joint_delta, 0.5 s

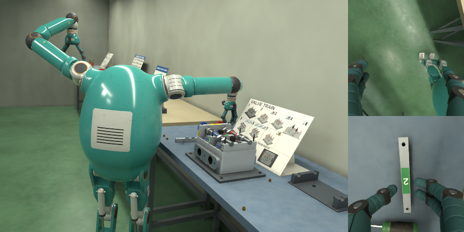R joints 65 85 -65 69 98 -80 51, 461 -563 921, 0 0 -100, 62 -79 0, 30, tips 0 -24 145, 12 23 147, -12 23 146. L joints 147 100 -106 95 -62 115 -65, 337 429 1256, 0 0 -100, 0 -100 0, 126, tips 0 75 145, 12 -74 147, -12 -74 147. Torso joints 483. Base. Camera -1415 -387 1400, 97 9 -24, 11 -99 7

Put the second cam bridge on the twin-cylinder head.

R491495499500497510501499t500500500i500500500m500500500 L499499500500500500500500 B500500500
